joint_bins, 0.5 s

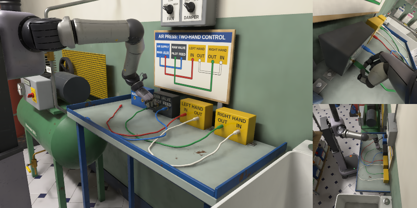R joints 99 41 43 93 68 76 -2, 505 -293 34, 34 -4 -94, -34 -94 -8, 0, tips 15 30 90, 16 46 92, 5 37 53, -8 35 48. Torso joints 811. Base. Camera -490 -865 386, 84 46 -27, 48 -88 1

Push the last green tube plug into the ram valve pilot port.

125 124 130 112 133 124 117 0 128 128 127 128 127 127 128 128 128 128 128 128 128 128 128 128
